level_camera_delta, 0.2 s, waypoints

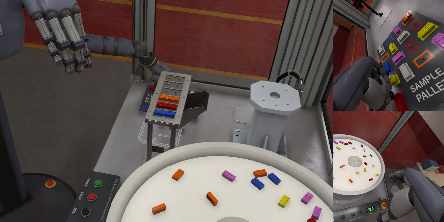R -155 341 587, 0 100 0, 68 0 -73, 96, tips 15 -12 123, 21 106 124, 4 106 125, -13 107 122, -28 104 102. L 41 979 1389, 3 97 23, -99 0 13, 0, tips 18 -36 105, 20 -50 104, 6 -44 66, -9 -40 60, -22 -40 54. Base. Camera 1721, 4 62 78, 100 -6 0

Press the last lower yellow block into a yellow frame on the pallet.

R502500500500500500500 L501495499500500500507t500505501i498487504m500500508r500501503l500501506 B500500500
